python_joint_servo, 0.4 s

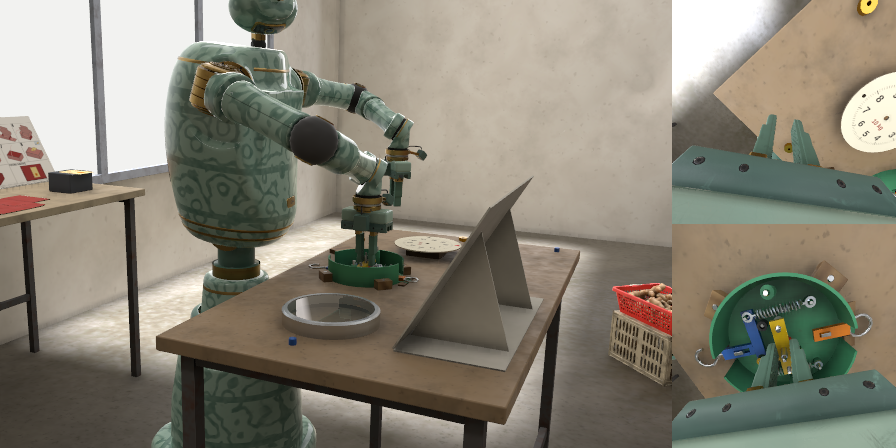R joints 80 33 -105 113 93 -89 31, 375 -118 40, 1 0 -100, 99 -16 1, 17. L joints 84 71 -98 125 102 -91 113, 365 314 107, -1 0 -100, 50 -87 -1, 22. Torso joints 345. Base. Camera 707 -1672 458, -25 95 -21, 97 26 2
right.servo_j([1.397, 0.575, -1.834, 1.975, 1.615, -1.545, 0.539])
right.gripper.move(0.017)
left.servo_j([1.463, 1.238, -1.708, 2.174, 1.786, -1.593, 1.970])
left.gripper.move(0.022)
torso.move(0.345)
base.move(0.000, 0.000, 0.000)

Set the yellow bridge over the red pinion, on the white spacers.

right.servo_j([1.387, 0.573, -1.836, 1.967, 1.602, -1.538, 0.533])
right.gripper.move(0.009)
